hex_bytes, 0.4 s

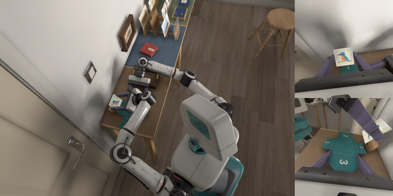R -186 1135 578, -23 59 -77, -96 0 29, 90. L -286 1042 542, -80 55 24, 29 0 96, 76. Base. Camera 1151, -9 88 47, 100 10 0

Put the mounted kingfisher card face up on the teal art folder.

8008008008008008005147538356FE7FF470805706800800800
